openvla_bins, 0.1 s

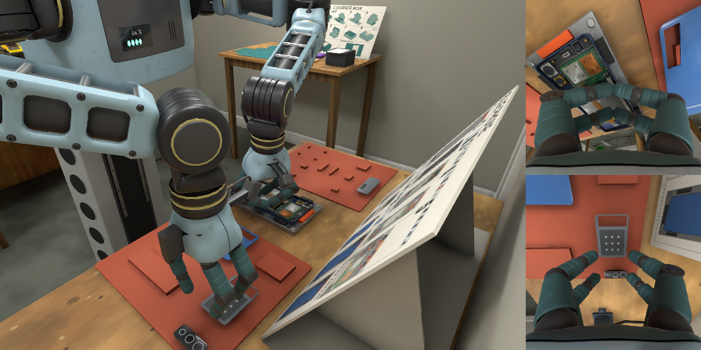R -66 146 424, 1 86 51, 75 33 -57, 39, tips 19 -28 131, 19 27 131, -19 27 131, -19 -28 131. L 4 57 651, -2 80 60, -92 21 -32, 0, tips 19 7 109, 19 -7 109, -19 -7 109, -19 7 109. Base. Camera 405, -2 -86 -51

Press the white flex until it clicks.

128 128 128 128 128 128 88 128 128 128 128 128 128 128 128 128 128 128 128 128 126 130 130 156 145 0 128 128 128 128 128 128 128 128 128 128 128 128 128 128 128
